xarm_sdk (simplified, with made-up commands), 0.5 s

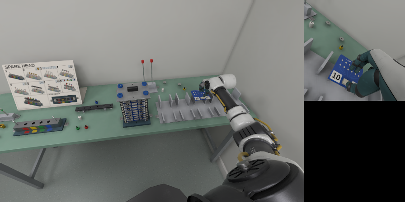R 493 -643 119, 11 -4 -99, 93 -36 11, 28, tips 15 25 124, 24 68 126, 6 69 126, -10 40 66, -22 39 59. Base. Head -28 45. Camera 66 -45 713, 62 -33 -71, -47 -88 0
arm.set_servo_cartesian([492.9, -643.0, 118.8, 173.4, 0.0, 69.1])
arm.set_gripper_position(251)
arm.move_thumb(15.3, 25.2, 124.3)
arm.move_index(23.5, 68.1, 125.6)
arm.move_middle(6.3, 69.0, 125.8)
arm.move_ring(-9.6, 40.0, 65.6)
arm.move_little(-21.7, 38.9, 59.4)
base.move(0.0, 0.0, 0.0)
head.move(-27.9, 45.1)

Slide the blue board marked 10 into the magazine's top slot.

arm.set_servo_cartesian([487.9, -652.5, 110.3, 176.7, -0.2, 70.3])
arm.set_gripper_position(250)
arm.move_thumb(15.4, 25.3, 124.3)
arm.move_ring(-9.7, 40.0, 64.9)
arm.move_little(-21.5, 38.9, 59.4)
